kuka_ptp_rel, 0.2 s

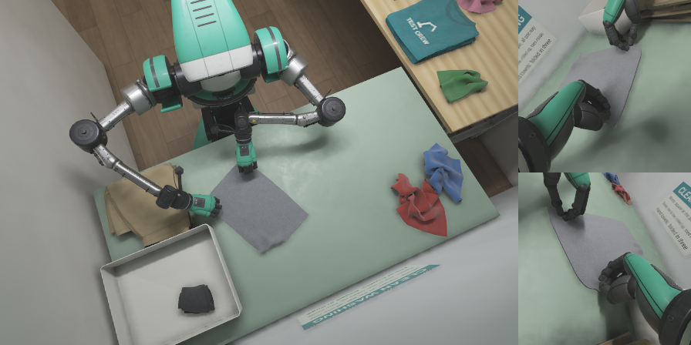R joints 121 67 -114 110 118 -45 -40, 514 -171 16, 1 6 -100, 36 93 6, 0, tips 16 46 120, 22 59 124, 4 57 123, -13 57 122, -27 59 110. L joints 90 33 -86 139 37 -97 89, 396 -8 16, 6 -2 -100, -98 19 -6, 0, tips 16 -45 121, 21 -59 124, 4 -56 124, -12 -58 122, -28 -60 109. Torso joints 135. Base. Camera 791 -33 1206, -28 6 -96, 29 96 -2

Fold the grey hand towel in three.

R: PTP_REL {A1 -0.06, A2 -0.50, A3 0.09, A4 -0.22, A5 -0.03, A6 0.12, A7 0.30}
R: SET_thumb({thumb_x 0.1, thumb_y 1.3, thumb_z -0.4})
R: SET_index({index_x -0.3, index_y -1.1, index_z 0.0})
R: SET_middle({middle_x 0.9, middle_y -1.6, middle_z 0.2})
R: SET_little({little_x -0.1, little_y -0.9, little_z 0.0})
L: PTP_REL {A1 0.02, A2 0.05, A3 0.14, A4 -0.31, A5 0.11, A6 0.25, A7 -0.27}
L: GRIP(1.9)
L: SET_thumb({thumb_x -0.4, thumb_y -3.7, thumb_z 0.2})
L: SET_index({index_x 0.2, index_y 2.0, index_z 0.6})
L: SET_middle({middle_x 0.5, middle_y 3.0, middle_z 0.4})
L: SET_ring({ring_x 0.0, ring_y 3.1, ring_z 0.1})
L: SET_little({little_x -0.1, little_y 3.8, little_z 0.0})
